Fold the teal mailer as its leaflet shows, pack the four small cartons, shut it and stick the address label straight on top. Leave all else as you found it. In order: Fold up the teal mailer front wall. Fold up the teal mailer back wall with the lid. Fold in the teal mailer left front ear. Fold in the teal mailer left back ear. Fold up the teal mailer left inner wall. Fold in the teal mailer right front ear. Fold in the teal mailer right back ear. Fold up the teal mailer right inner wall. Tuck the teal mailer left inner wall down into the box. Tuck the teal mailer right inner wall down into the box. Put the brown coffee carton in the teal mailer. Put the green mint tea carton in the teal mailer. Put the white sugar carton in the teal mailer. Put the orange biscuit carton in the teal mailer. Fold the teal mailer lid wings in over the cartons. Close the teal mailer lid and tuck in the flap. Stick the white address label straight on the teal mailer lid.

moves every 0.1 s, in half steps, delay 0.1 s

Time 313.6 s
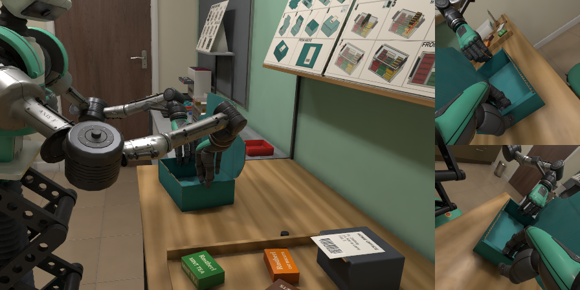C516 R494592483499600501459498591020t515529624i520563625m504565625r488565621l472567609e449550404 L472598540501600500460500592004t514462623i521444626m504443625r487443621l473441609e389570587

R502486500t500497500m500501500
R500482514498502500500t500498500i500501500r500501500
R499490526500504500500i500502500
R497512522i500502500
R499528510i500502500m500501500
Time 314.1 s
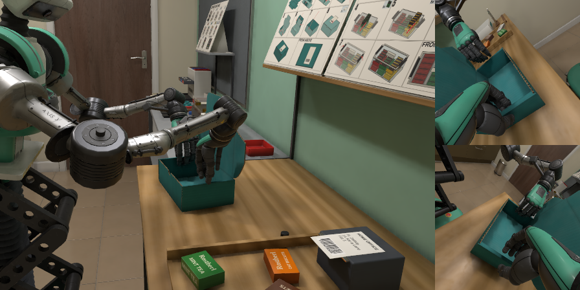C516 R495590485499600500461500592023t515527624i521564625m504566625r488567621l472569609e451549405 L472598540501600500461500592004t515462623i521444626m504443625r487443621l473441609e389570587

R500536502
R502534500e498504500
R500524500i500501500
hold
R500502500
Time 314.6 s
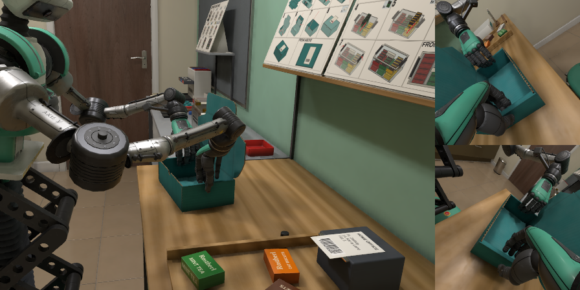C516 R494597486499600500461500592025t515527624i521566625m504567625r488567621l472569609e450551406 L472598540501600500461500592004t515462623i521444626m504443625r487443621l473441609e389570587

hold
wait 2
Rt500505500i500496500m500496500r500496500l500495500 Lt504480492i500514495m500508497
Lt503483494i500512496m500507498r501503499
Rt500505500m500496500r500496500l500495500 Lt502485495i500511496m500506498
Rt500505500i500496500m500496500r500496500l500495500 Lt502487495i499510496m501505498
